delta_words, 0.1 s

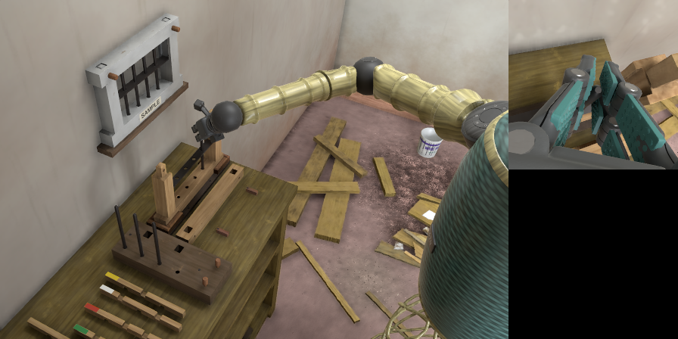R -126 1011 1218, -38 73 57, 83 0 55, 9. Base. Camera 1214, 3 69 72, 100 -4 0

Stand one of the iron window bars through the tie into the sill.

R down 2 away 1 open 18 B500500500
